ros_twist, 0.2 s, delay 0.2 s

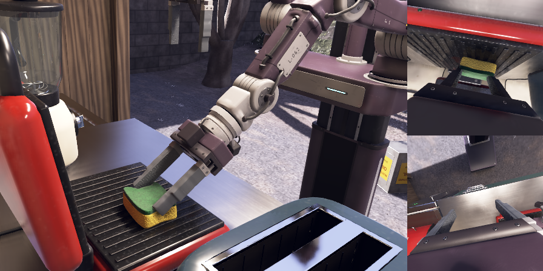R 433 -179 287, 0 0 -100, 0 100 0, 110. L 723 110 88, 79 -9 -61, 12 99 0, 69. Camera 1029 578 428, -61 -69 -38, -76 64 7

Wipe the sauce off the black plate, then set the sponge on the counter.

right_twist: {linear: {x: 0.000, y: -0.007, z: -0.001}, angular: {x: 0.00, y: 0.00, z: 0.00}}
right_gripper: {position: 0.110}
left_twist: {linear: {x: -0.067, y: -0.111, z: -0.003}, angular: {x: 0.00, y: -0.01, z: -0.17}}
left_gripper: {position: 0.067}
